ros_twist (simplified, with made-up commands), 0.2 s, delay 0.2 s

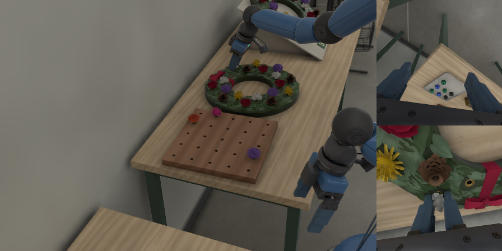R 475 -727 789, 29 -18 -94, 53 84 0, 20. L 453 137 887, 30 0 -95, 0 100 0, 94. Base. Camera 716 800 1618, -2 -81 -58, -99 8 -7

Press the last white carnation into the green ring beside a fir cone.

right_twist: {linear: {x: 0.000, y: 0.000, z: -0.003}, angular: {x: 0.00, y: 0.00, z: 0.00}}
right_gripper: {position: 0.033}
left_twist: {linear: {x: 0.000, y: 0.000, z: 0.000}, angular: {x: 0.00, y: 0.00, z: 0.00}}
left_gripper: {position: 0.094}
cmd_vel: {linear: {x: 0.000, y: 0.000}, angular: {z: 0.00}}
